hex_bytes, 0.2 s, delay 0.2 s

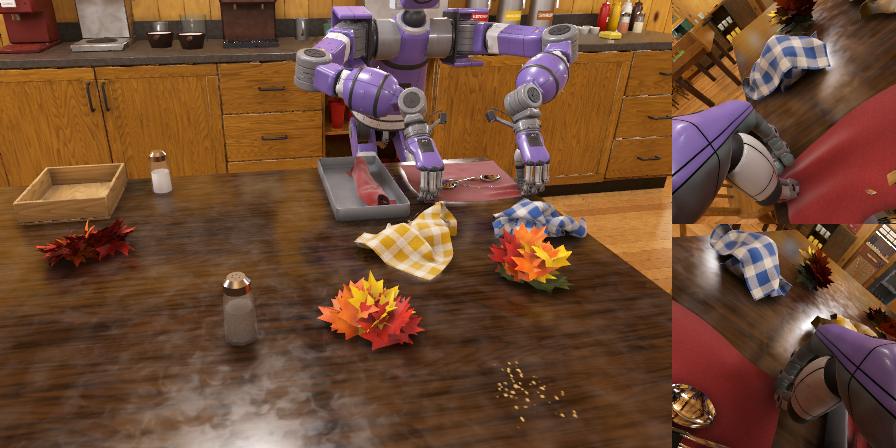R 225 493 1169, 0 100 -1, 23 -1 -97, 0, tips 16 46 120, 20 56 123, 4 56 123, -12 57 122. L 466 493 1206, 0 100 0, -12 0 99, 15, tips 15 -30 125, 21 -60 125, 4 -58 125, -13 -59 122. Base. Camera 1258, 0 44 90, 100 0 0

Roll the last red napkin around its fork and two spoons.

800800800800800800FEF8038227FC7FD7D28068007D97FC8007CD8018078037D9800800800FFF80B7D680380082D802800828801800834801800800800
